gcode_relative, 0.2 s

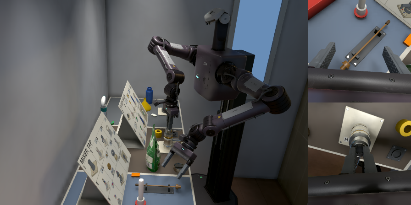R 347 100 154, 0 0 -100, 8 -100 0, 13. L 445 416 108, 66 26 -70, 37 -93 0, 90. Base. Camera 814 1282 860, -27 -87 -41, -96 28 4

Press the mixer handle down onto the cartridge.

T1 G91 G1 X-0.2 Y-0.5 Z-5.5
